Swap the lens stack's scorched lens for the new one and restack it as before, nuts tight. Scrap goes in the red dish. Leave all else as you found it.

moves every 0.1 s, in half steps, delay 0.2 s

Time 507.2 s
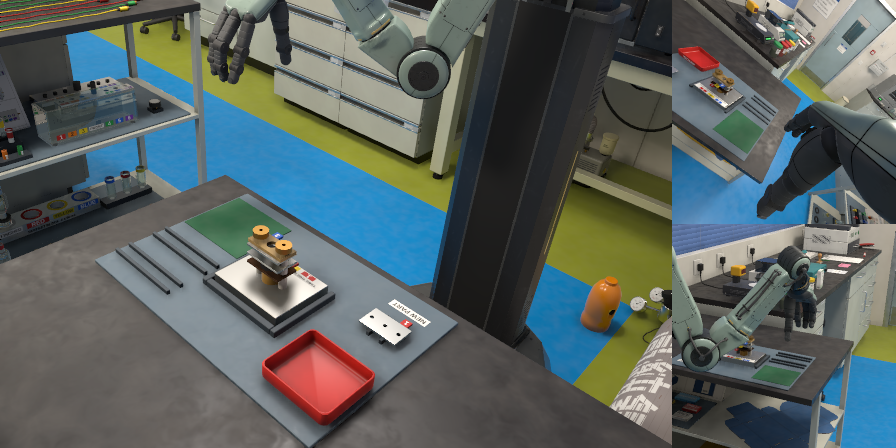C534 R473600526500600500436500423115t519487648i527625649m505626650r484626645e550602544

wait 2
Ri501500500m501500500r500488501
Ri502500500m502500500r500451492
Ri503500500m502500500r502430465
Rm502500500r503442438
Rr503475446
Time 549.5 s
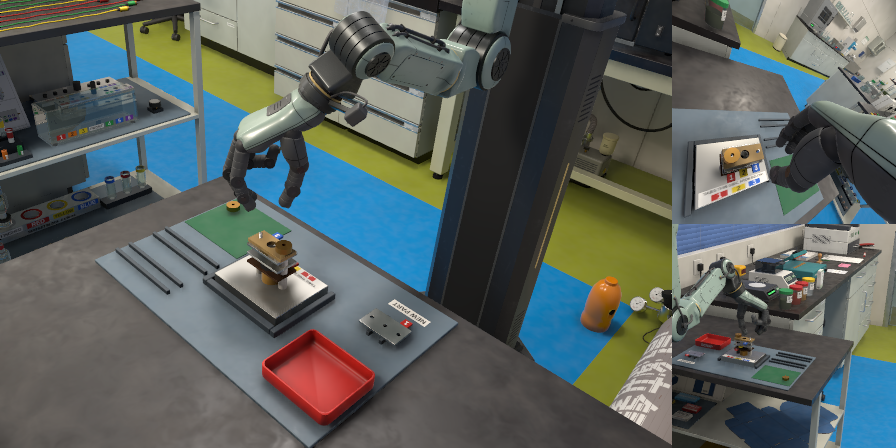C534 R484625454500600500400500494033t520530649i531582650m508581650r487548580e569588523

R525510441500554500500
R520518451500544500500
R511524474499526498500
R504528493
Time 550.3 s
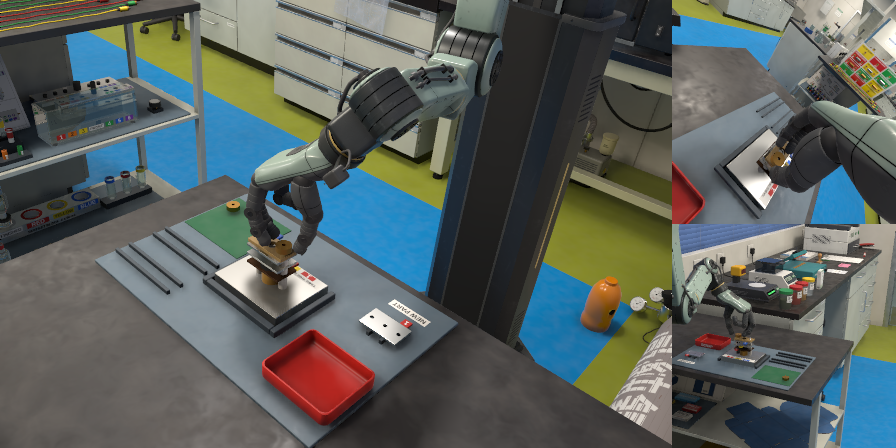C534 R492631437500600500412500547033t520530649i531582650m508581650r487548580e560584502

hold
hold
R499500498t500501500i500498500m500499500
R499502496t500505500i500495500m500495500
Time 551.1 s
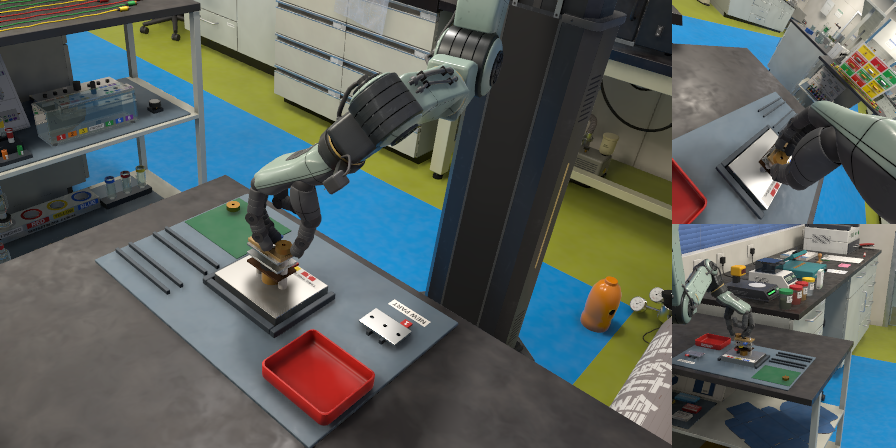C534 R491632437500600500411500546024t520534649i531577650m508577650r487548580e560584502

Rt500501500i500494500m500495500
Rt500499500i500494500m500500499
Rt500506498i499498499m500497498
Rt501516496i498496498m500494497r500500497
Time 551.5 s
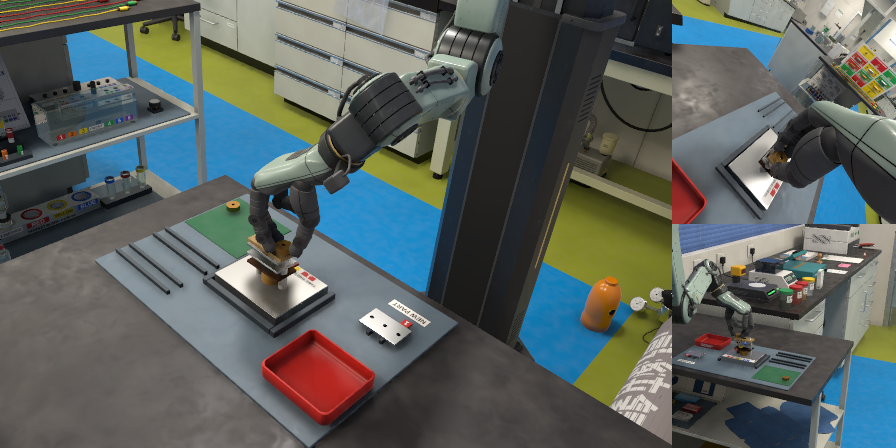C534 R491632437500600500411500546017t520536649i531572650m508573650r487548580e560584502

Rt501518495i498495497m500492497r500500496
Ri499493497
R500500500r500500496
R500500500500496500500
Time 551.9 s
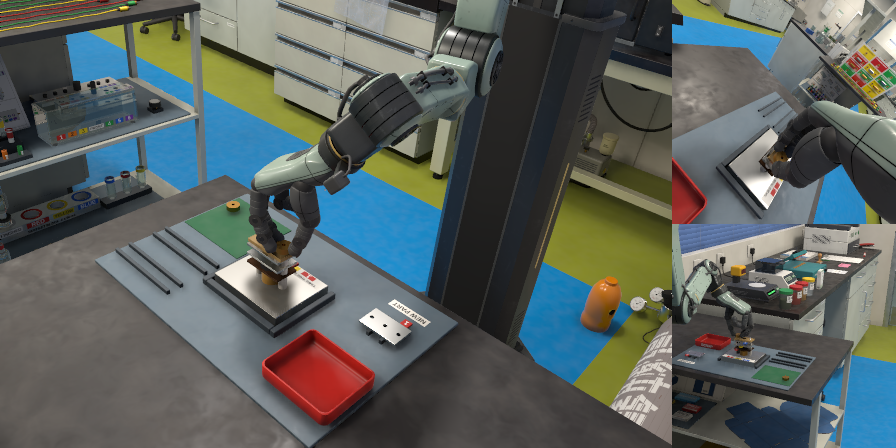C534 R492633437500600500411500546015t519538648i531571650m508573650r487548577e560584502

R500500500500466500500r500500497
R500500500499434498500r500501497
R500498500498426501500t502517495i498493498m499491497r500501497
R500500500498428501500t501519494i498492497m499490496r500501497
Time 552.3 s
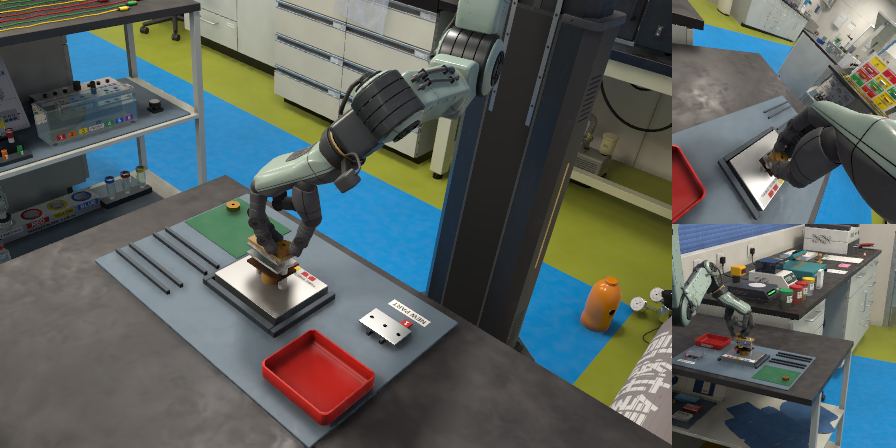C534 R492633437501600501405500530014t520538648i531571649m508572649r487548573e562585505

R499500498498430501500t501522493i498490497m500489496r500501497
R499500498498436501500
R500500500498440501500m500490496r500501498
R499500498498442501500r500502499
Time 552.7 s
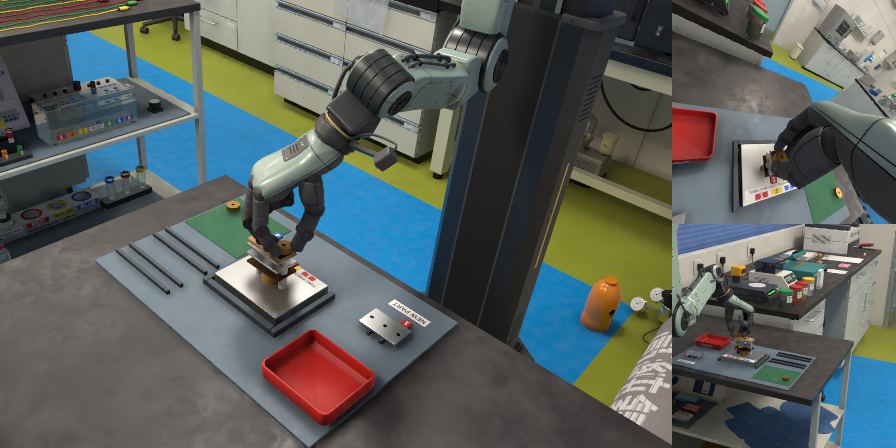C534 R492633437501600501403501476013t521539648i531571649m508571650r487550569e567588518

R499500498498444501500
R499500498498444501500
R499500498498444501500
R499500498500444500500
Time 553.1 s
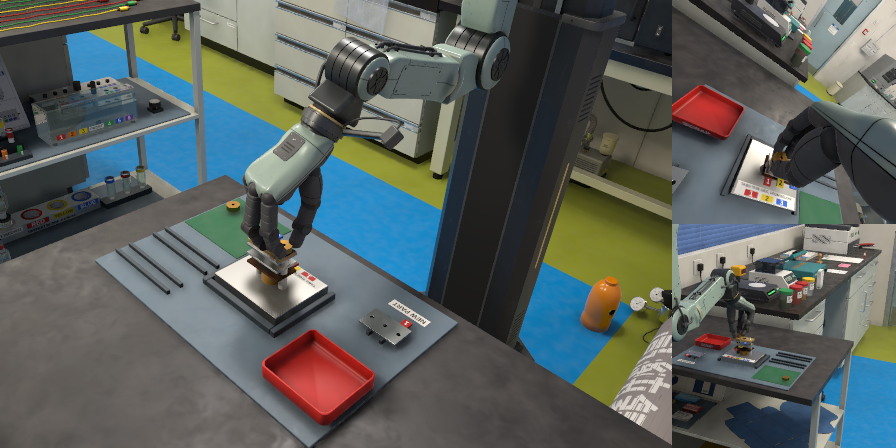C534 R492632437500600500423501436013t521538649i531570650m508571650r487552567e568588523

R499500498500442500500
R499500498500442500500t499522493
R499500498499440498500
R499500498499436498500
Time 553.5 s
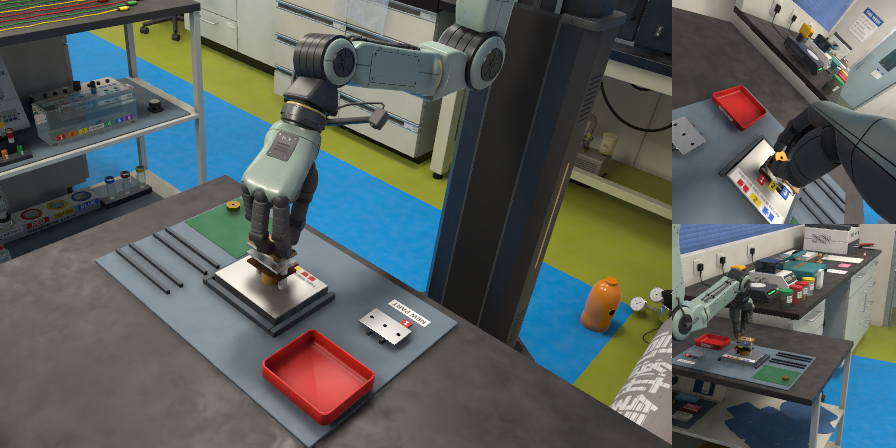C534 R492632437500600500457500410013t521538649i531570650m508571650r487552567e566588522

R499500498500432500500
R499500498500448500500
R499500498501476498500
hold
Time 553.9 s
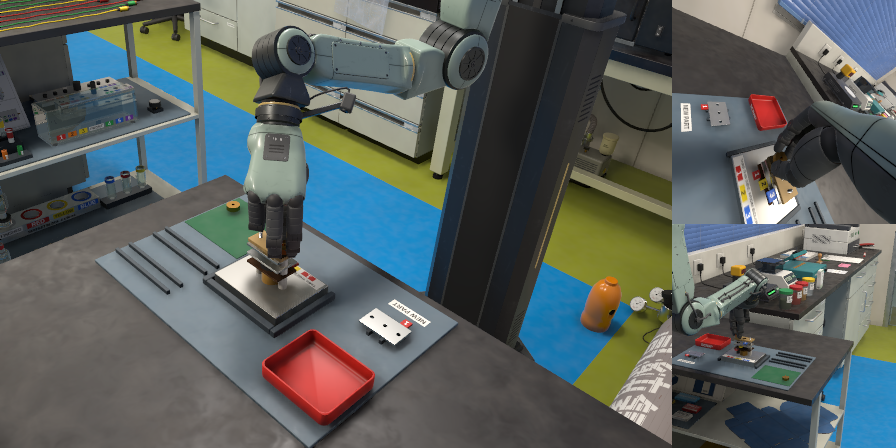C534 R492632437499600499504499400013t521538649i531570650m508571650r487552567e557586517

hold
Rt499516495i499494498m500494497
Rt500505499i500498499m500498499
R499498496t500499500i500501500m500501500
hold
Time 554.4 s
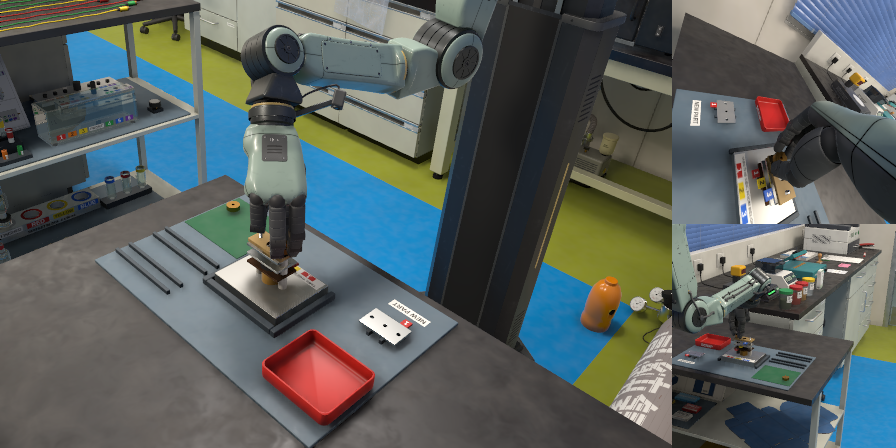C534 R492632437500600500510500400014t521538649i531570650m508571650r487552567e554585516

Rt499500500i500501500m500501500
Ri500501500m500502500
Rt499499499i500504500m500504500
Rt499495499i500508500m500508500r500498504
Rt499492499i500510500m500509500r500499506
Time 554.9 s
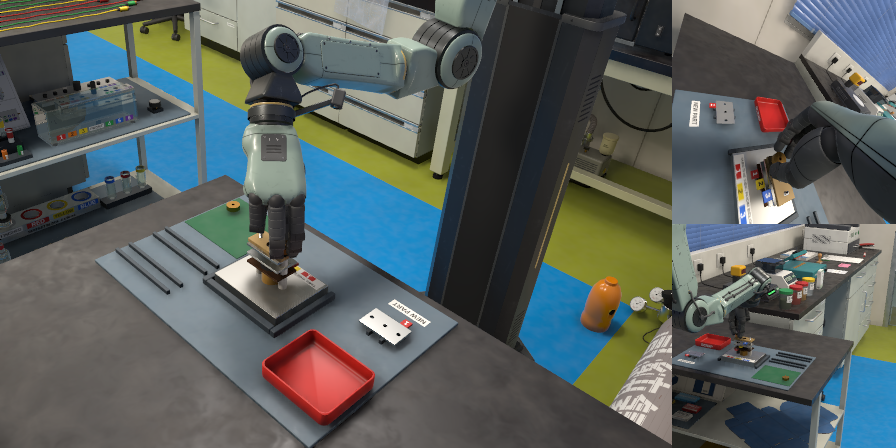C534 R492632437500600500509500400019t521534649i531572650m508573650r487552567e553585515

Rt499495500r500499506
Rt499499500r500499506
Rt500502500r500498505
Rr500498505
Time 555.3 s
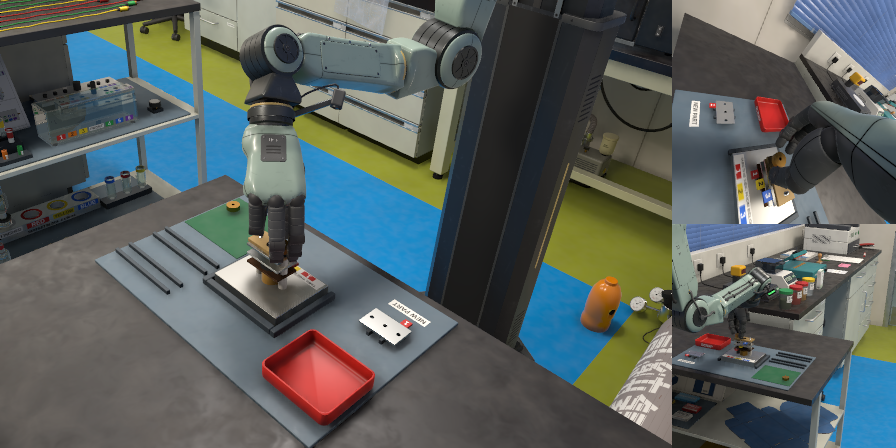C534 R492632437501600500509500400035t520528648i531582650m508582650r487551573e553585515

R500502500t500501500
hold
hold
R501500502500508500500
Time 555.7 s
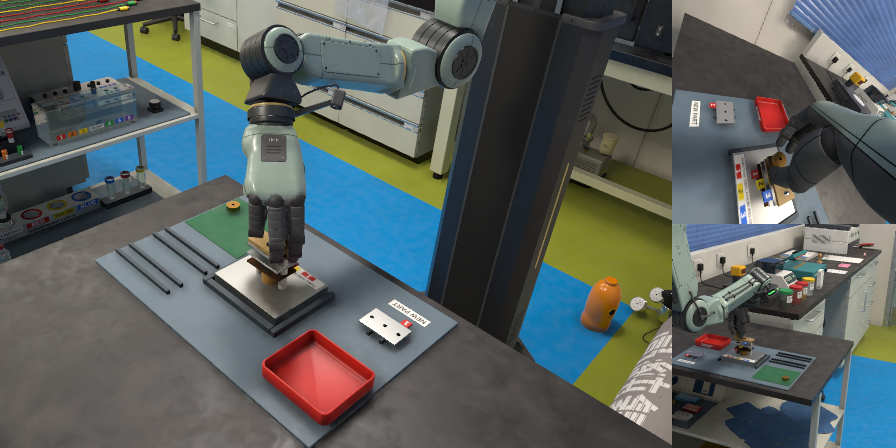C534 R492632437501600500509500400034t520530648i531583650m508583650r487548579e553585515

R501500502500532500500
R502500499500556500500
R502500499500566500500
R500500500501564502500
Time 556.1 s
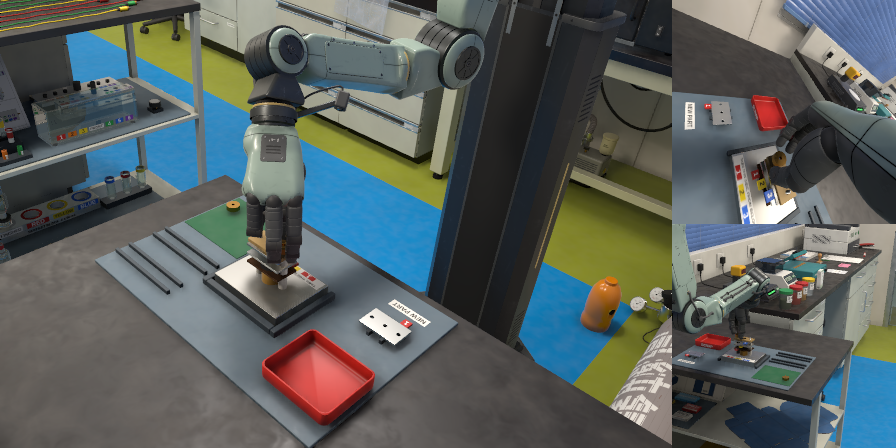C534 R491633437501600500498500400034t520530648i531583650m508583650r487548580e556586517

R500500500501560502500
R500500500500558500500
R496498499501552502500
R478496496501530502500
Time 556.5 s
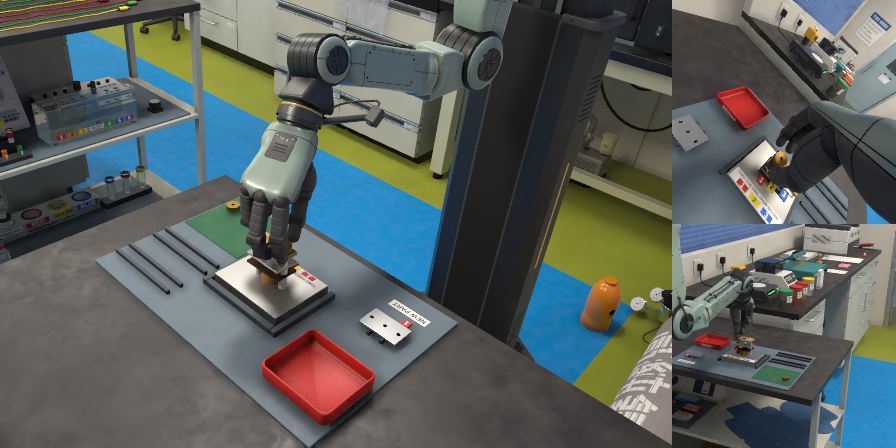C534 R492633437501600500452501412034t520530649i531583650m508583650r487548580e565588522

R460494490
R460496490
R470500488
R482502480t501507499
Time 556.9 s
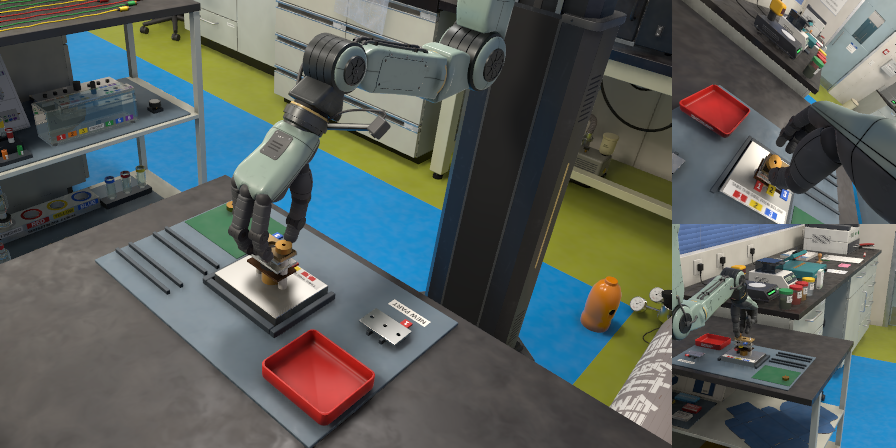C534 R487632436501600500432501427039t520525649i531583650m508583650r487548580e565588520

R493502475t502508499
R505500472
R515502473t504505500
R525502478t505502500
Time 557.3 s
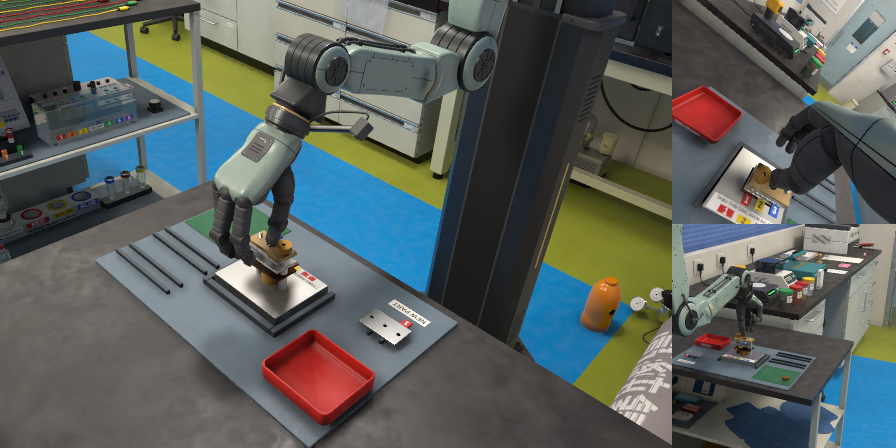C534 R482632432500600500432501427035t516528648i531583650m508583650r487548580e561587517

R531502485t506499501
R530502496t504497501
R524500506t502496501
R517500516t500496501
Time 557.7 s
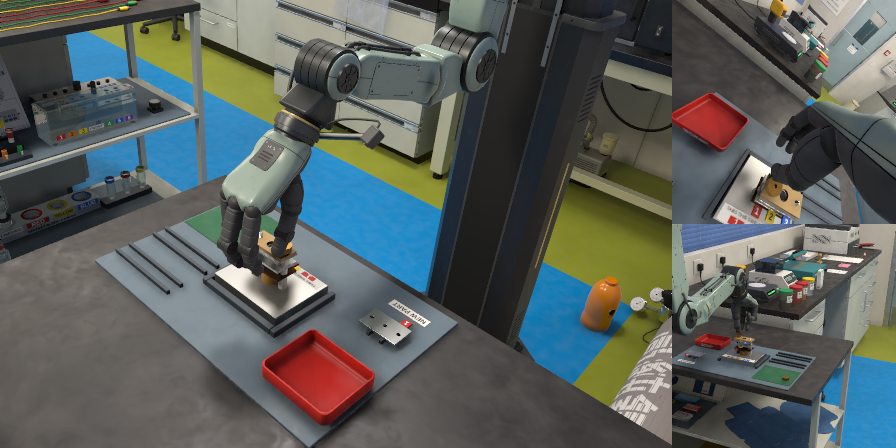C534 R487632428500600500432500427029t520534648i531583650m508583650r487548580e561587516

R506500523t498497500
R495502526t497498500
R487502527t495498500
R477502523t493498500
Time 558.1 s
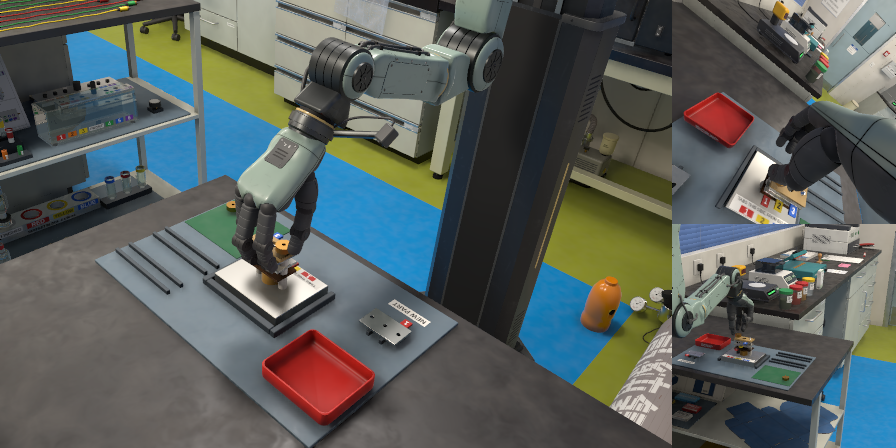C534 R490631430500600500432500427032t523532649i531583650m508583650r487548580e565588519

R468504519t490499500
R465506508t489503499
R469504492t492507499
R480502481t497507499
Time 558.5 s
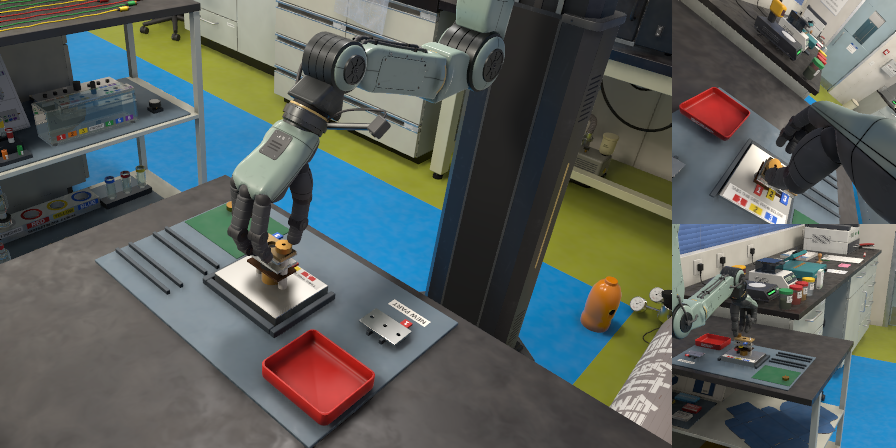C534 R488631435501600500432500427039t525524649i531583650m508583650r487548580e564588520

R493500475t502503500
R505498474t504501500
R514498477t505499500
R523500479t507498500
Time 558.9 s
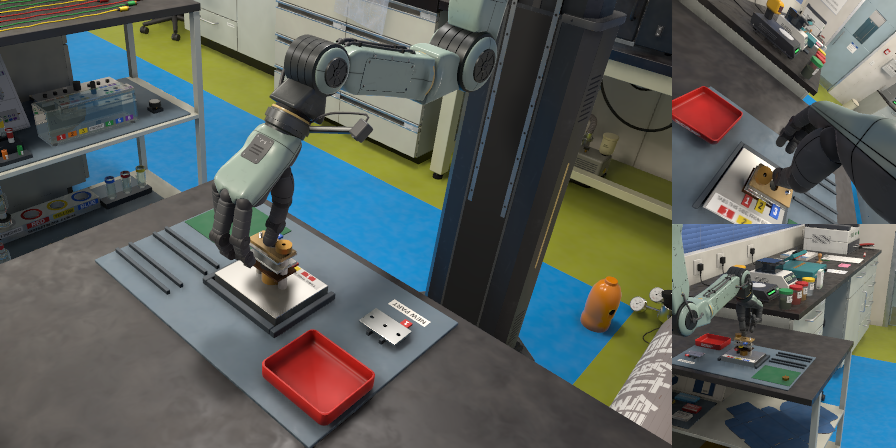C534 R483632433501600500432501427034t514530648i531583650m508583650r487548580e561587517

R531500483t509496501
R534500495t508494502
R529500508t504494502
R518502520t501496501
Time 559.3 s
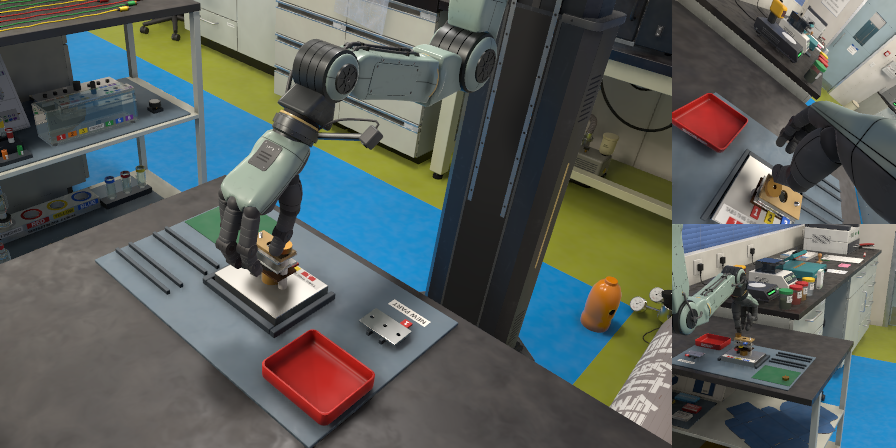C534 R485632428500600500432500426030t517534647i531583650m508583650r487548580e561587516

R505500524t498500500
R494500524t497501499
R486502525
R477500523t493500500
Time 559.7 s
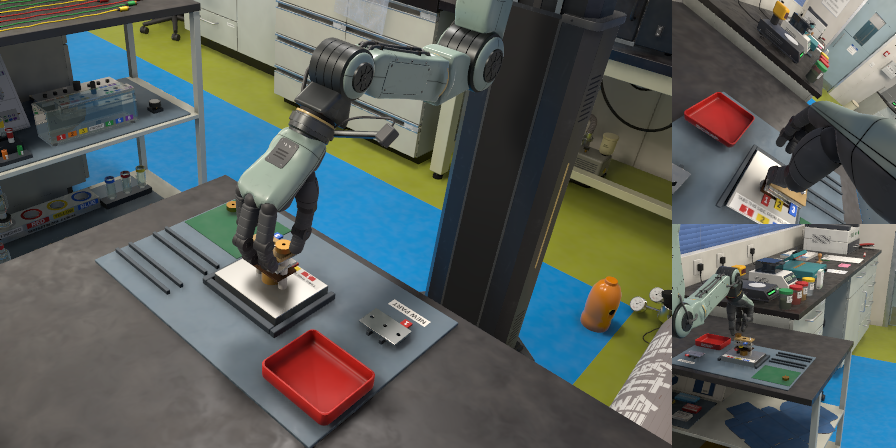C534 R491632431500600500432500426035t523529649i531583650m508583650r487548580e565588519

R467500517t491502500
R464502506t490506499
R469502492t493509498
R480502481t498509498
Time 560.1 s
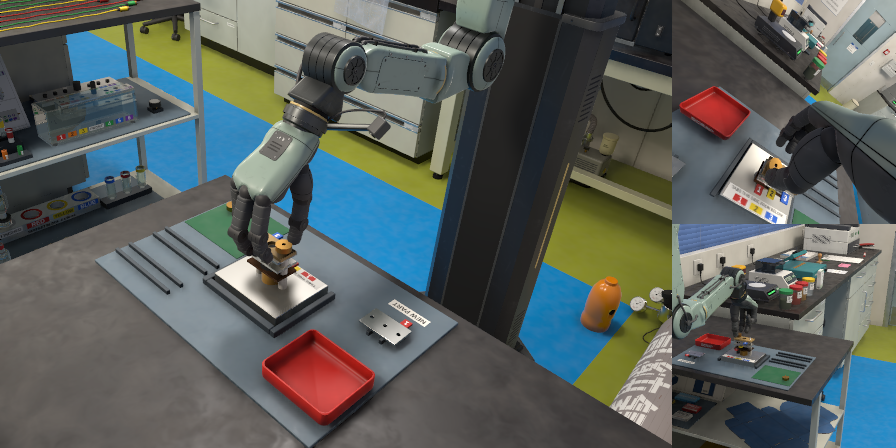C534 R488631435501600500432501427040t524523649i531583650m508583650r487548580e564588520

R493500475t502503500
R505498474t504499501
R514498477
R523500479t505497501
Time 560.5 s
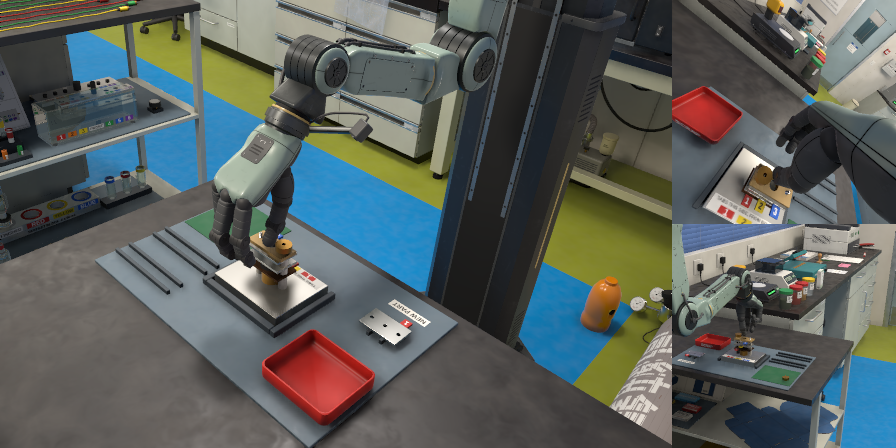C534 R483632432501600500432501427032t515532648i531583650m508583650r487548580e561587517

R531500483t508495501
R534500495t507494501
R527500509t505493501
R518502520t502494501
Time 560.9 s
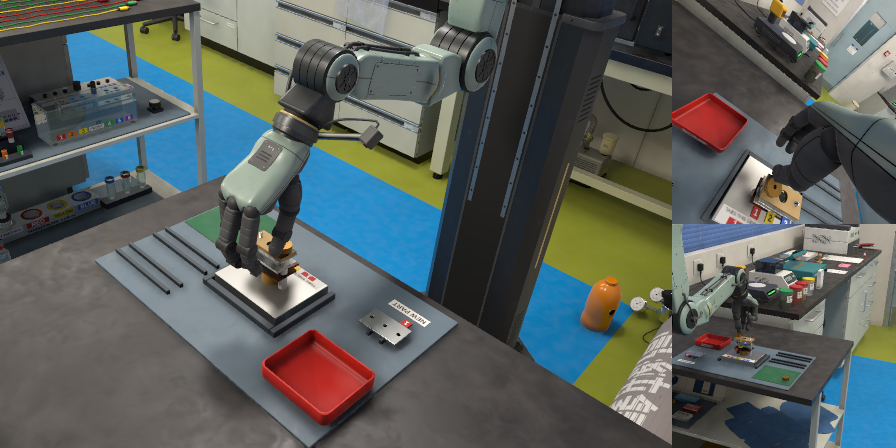C534 R486632428500600500432500426030t518534648i531583650m508583650r487548580e561587515

R506500523t498499500
R495500526t497501500
R487500527t496502500
R477500523t494501500
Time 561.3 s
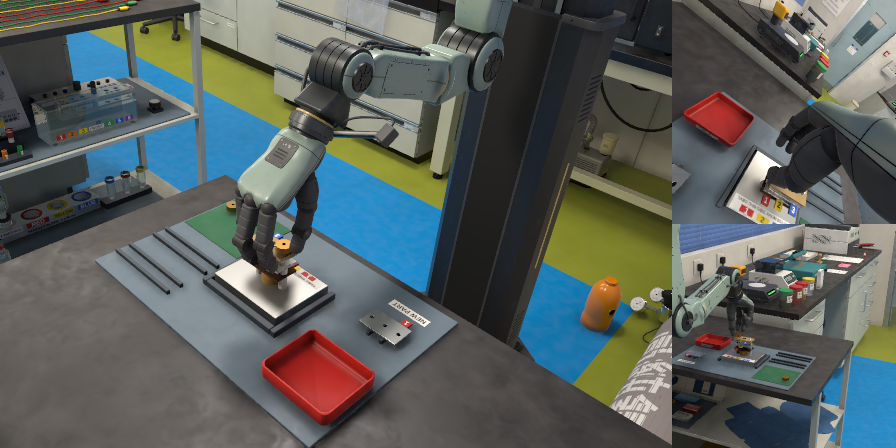C534 R491631431500600500432500426036t523528649i531583650m508583650r487548580e565588519

R469502517t492503499
R466502503t491506499
R468502490t494509498
R480500481t498509499
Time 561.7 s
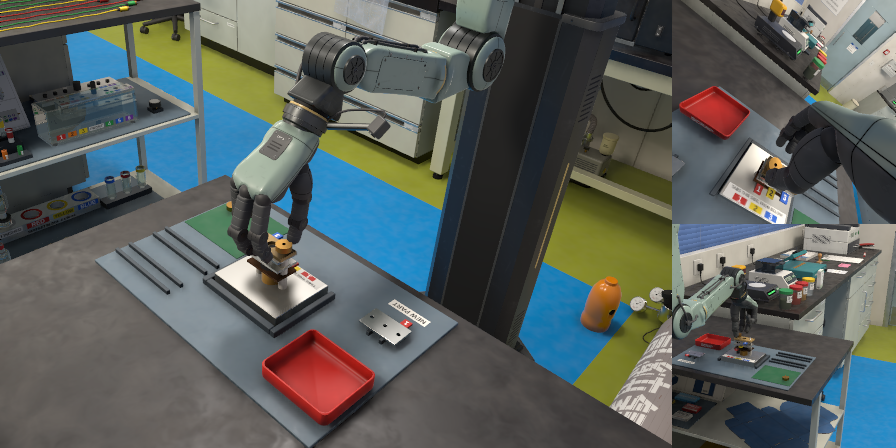C534 R488631436501600500432501427041t521523650i531583650m508583650r487548580e564588520

R493500475t501505499
R505498474t503501500
R514498477t504498500
R521500480t505496501
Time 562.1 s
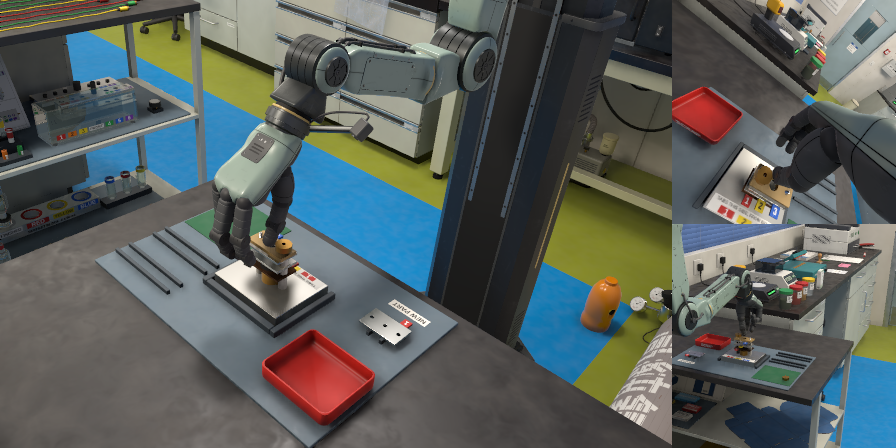C534 R483632432501600500432501427031t515532648i531583650m508583650r487548580e561587517

R529500484t507494502
R532500495t506493502
R527500509t504493501
R520502519t502492501
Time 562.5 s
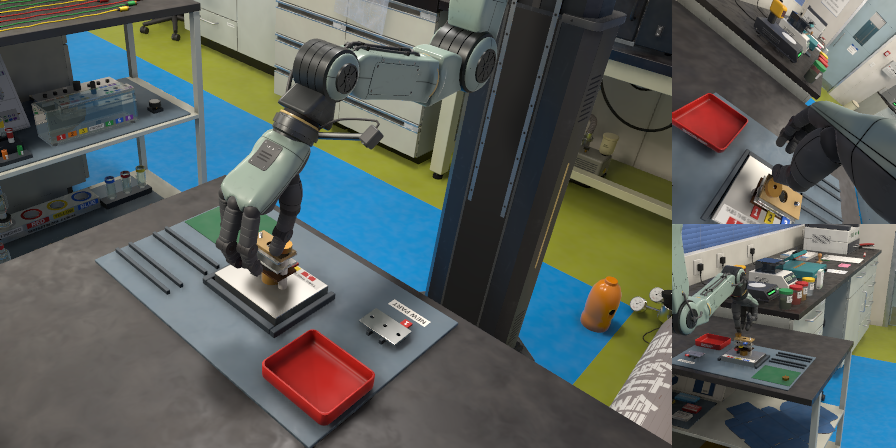C534 R486632428500600500432500426030t518534648i531583650m508583650r487548580e561587515

R508500521t499499500
R502500514t497501500
hold
Rt496501500
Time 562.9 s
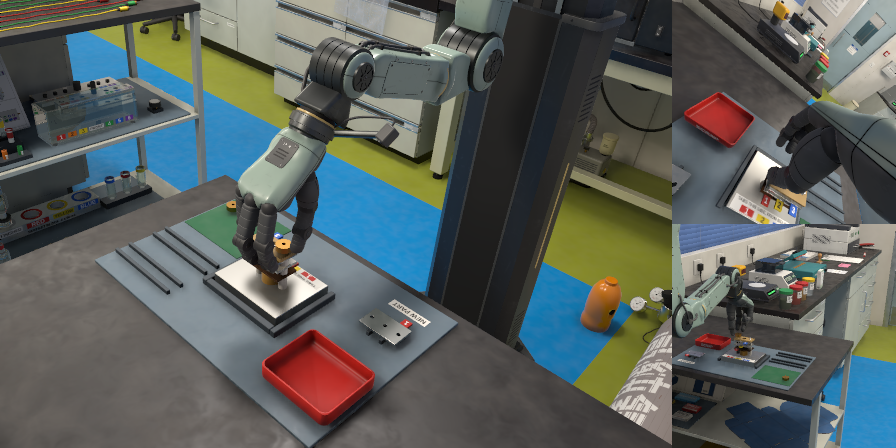C534 R491631430500600500432500426037t523527649i531583650m508583650r487548580e565588519

Rt496501500
R497500503t496502500
R491500513
R487500520t495502499
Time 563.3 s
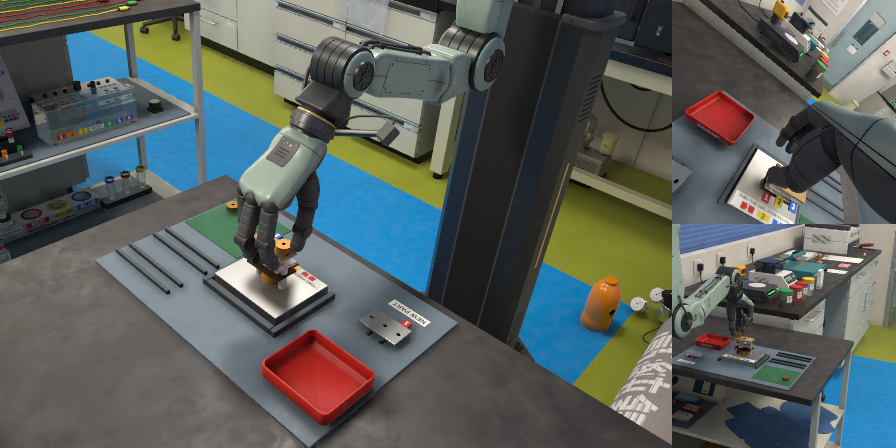C534 R491631431500600500432500427036t522528649i531583650m508583650r487548580e565588519

R488502518t493502499
Rt491503499
Rt491505499
R494502500t492507498
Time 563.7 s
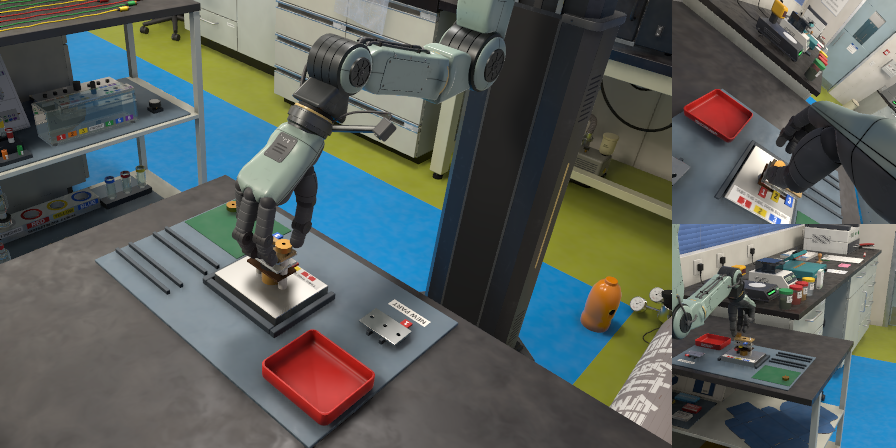C534 R490631434501600500432500427037t523526649i531583650m508583650r487548580e565588520

hold
Rt497509498
Rt499510499
Rt501511499
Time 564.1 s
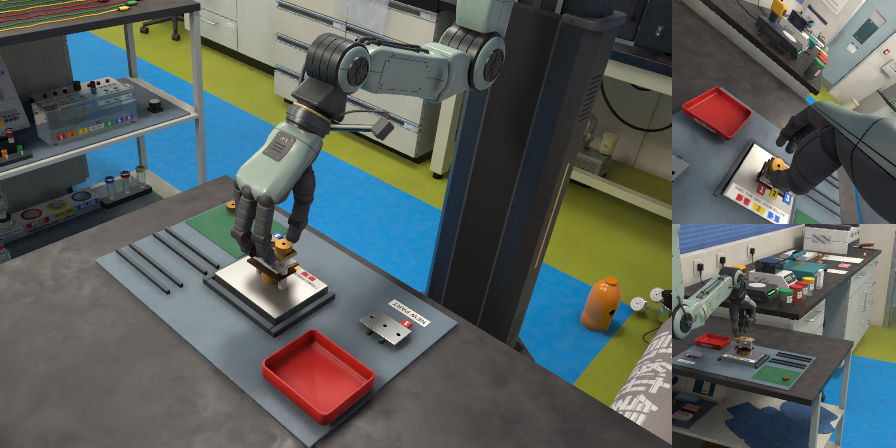C534 R490631434501600500432501427039t515525649i531583650m508583650r487548580e565588520

R494500500
R483500507t502512498
R474502511498502501500t502512498
R469502502t503512498
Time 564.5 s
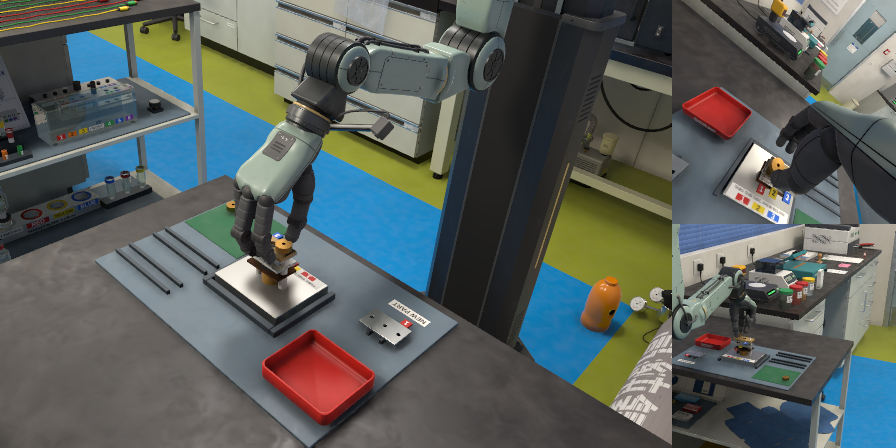C534 R490631435501600500432501427038t515526649i531583650m508583650r487548580e565588520

R473500491500500500500
R480500479t504507499
R491502474t503499500
R503498472t501493501
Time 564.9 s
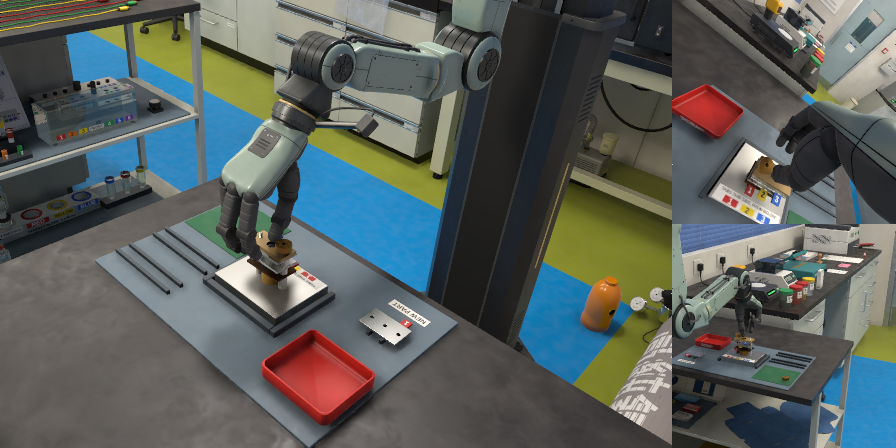C534 R484631435501600500432500427028t517536647i531583650m508583650r487548580e563587519

R513498473t500492501
R523498477t500493501
R529500486t501493501
R531500498t501493502
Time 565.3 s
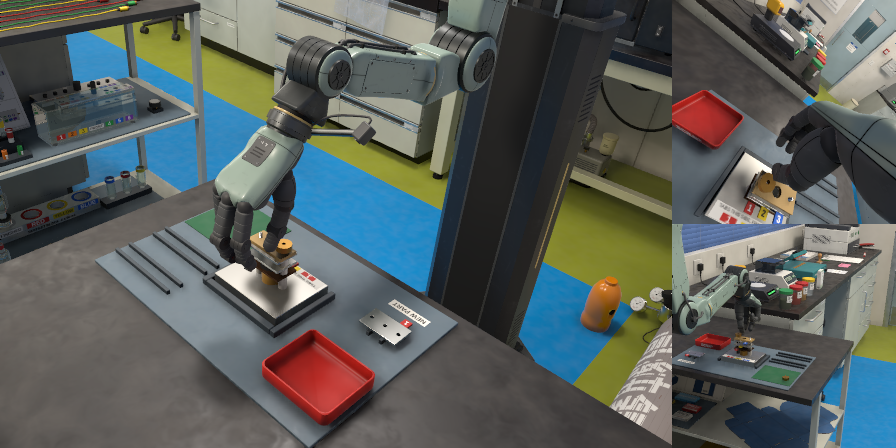C534 R484631429501600500432501427029t518535647i531583650m508583650r487548580e560587515

R530502510
R523504523t501491502
R511504530
R497502532
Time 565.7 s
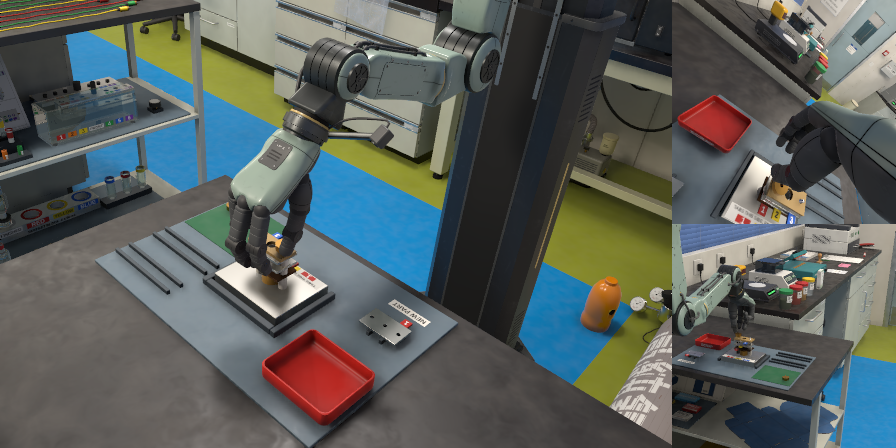C534 R490631428500600500432500427030t520534648i531583650m508583650r487548580e563587517

R488500530t498498500
R477500523
R471502514t498502499
R469500502t498504499
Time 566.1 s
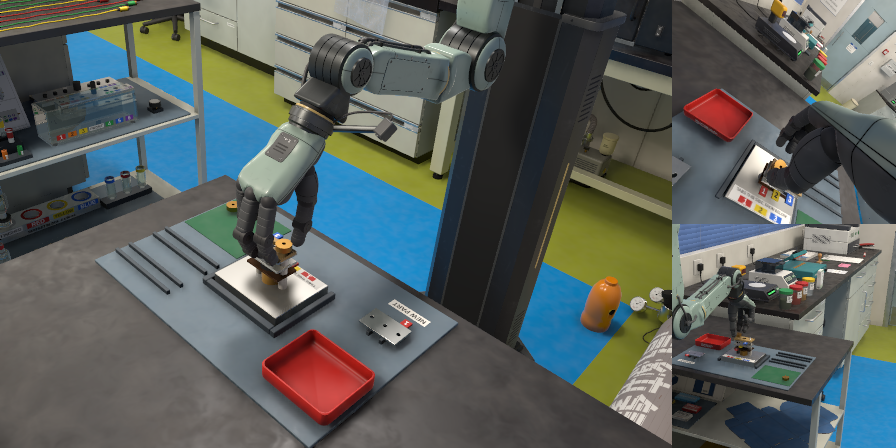C534 R490631434500600500432500427039t521524650i531583650m508583650r487548580e566588521

R473500491t499505499
R480500481t500506499
R492500473t501505500
R504498470
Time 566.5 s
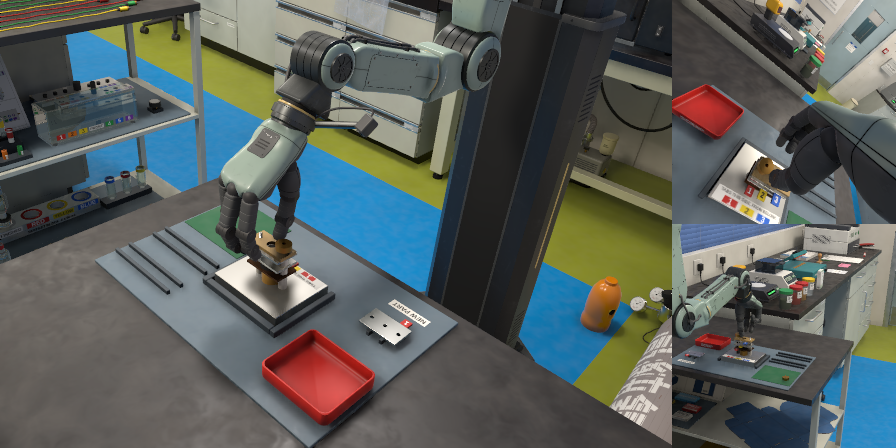C534 R484631435501600500432500427038t518526649i531583650m508583650r487548580e562587519

R515500473
R525500477t504500500
R531500485t507498501
R534500497t506496501
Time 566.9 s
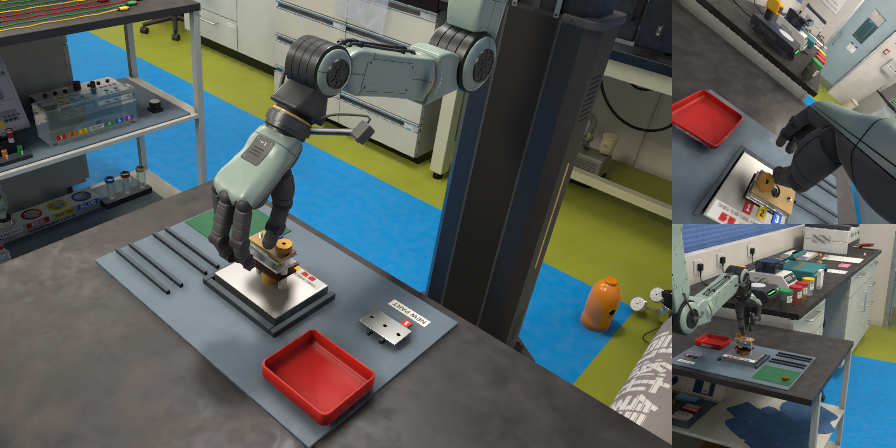C534 R483631430500600500432501427031t514533648i531583650m508583650r487548580e560587515

R530500510t504495501
R520502521t501494501
R509500526t499497500
R497500528t497499500
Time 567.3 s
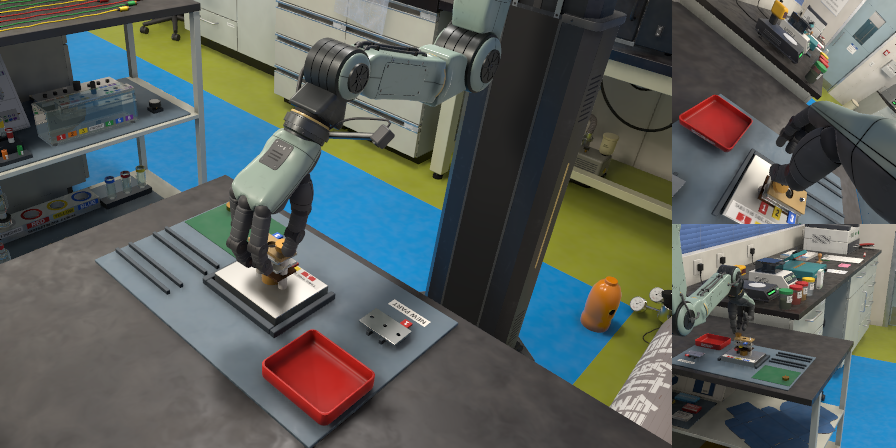C534 R489631428500600500432500427031t521533648i531583650m508583650r487548580e563587517

R487500527t496500500
R475502522t496501500
R469502515t495502499
R466502503t495505499
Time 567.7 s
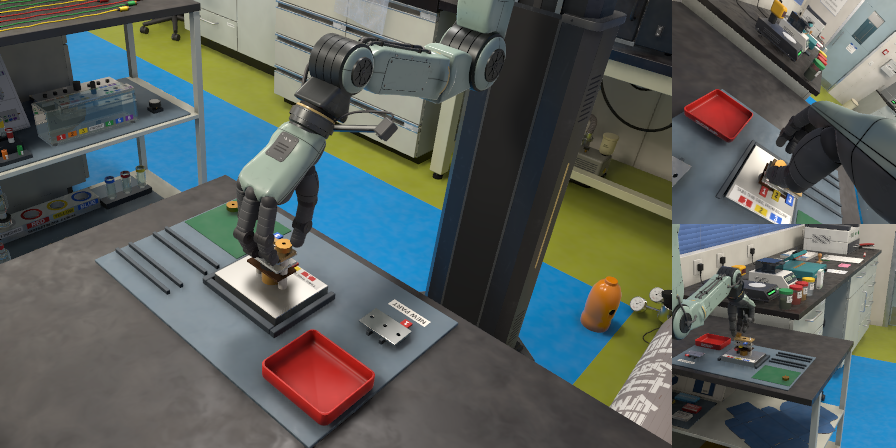C534 R490631434501600500432500427036t523527649i531583650m508583650r487548580e566588521

R470502490t496506499
R480500479t499505499
R491500474
R503498472t502500500
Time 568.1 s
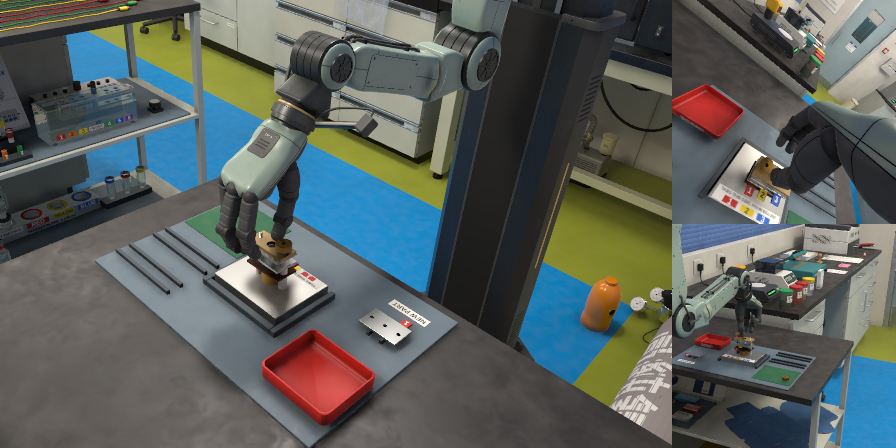C534 R484631435501600500432501427035t517529649i531583650m508583650r487548580e562587519

R515498473t503499501
R525498477t505498501
R531498485t508496501
R534500497t507494501
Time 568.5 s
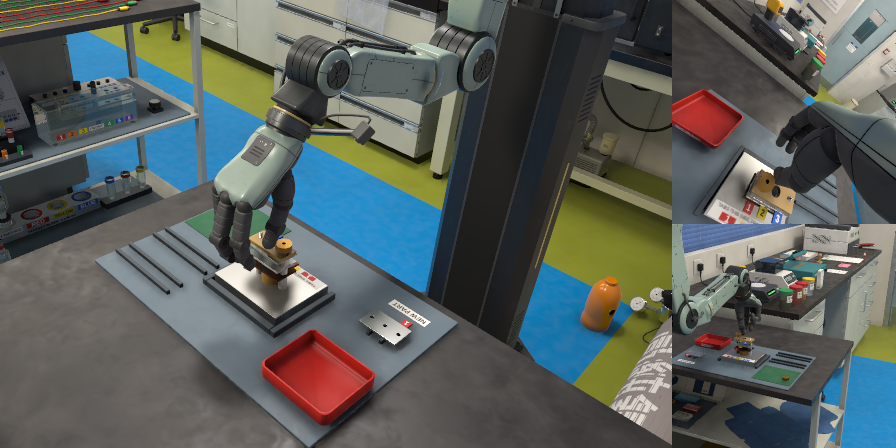C534 R483631430500600500432501427031t513533647i531583650m508583650r487548580e560587515

R532500510t504493501
R522502521t503492502
R508500527t499499500
R496502530t497501500
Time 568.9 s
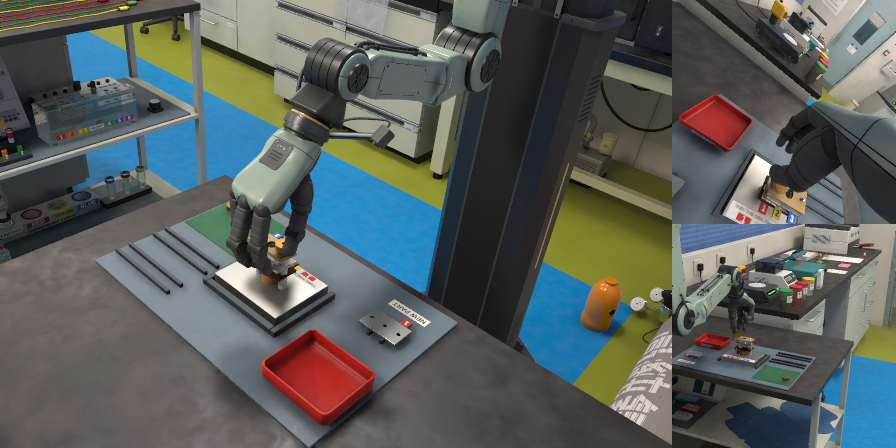C534 R490631428500600500432500427034t522530648i531583650m508583650r487548580e563587517

R493502527500506500500t497502499
R500504523500526500500t495502499
R510506520500546500500
R514504515500556500500t497502500
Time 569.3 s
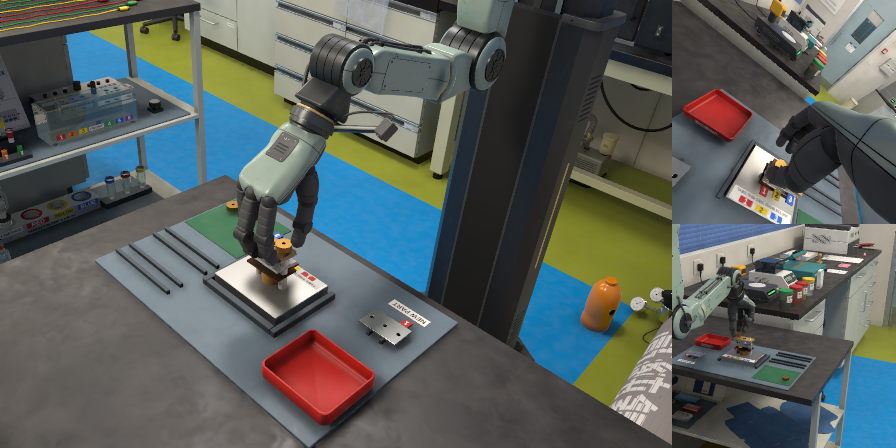C534 R490631434500600500430500428036t523527649i531583650m508583650r487548580e566588521

R510502507502560499500t500500501
R504502501502560499500
R501502496502562499500t501500500
R498500494502566499500
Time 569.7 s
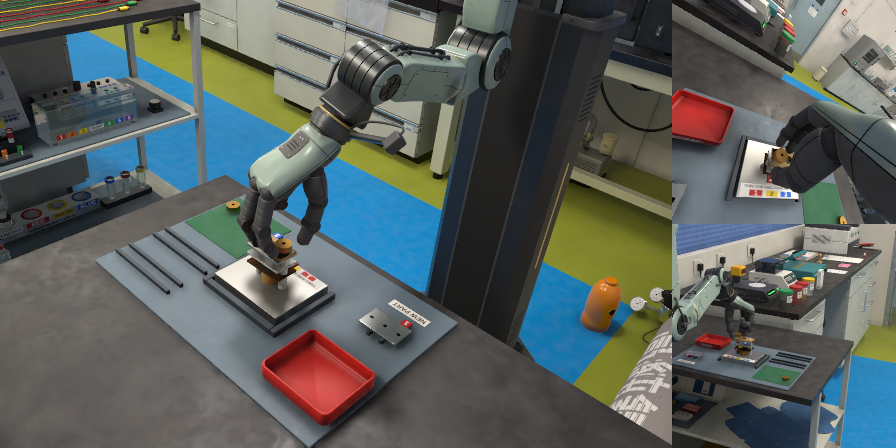C534 R493632438501600499408500461034t518530649i531583650m508583650r487548580e569588522

R499500496502570499500
R499500498502576499500
R498500499502578499500
R496498499502550499500
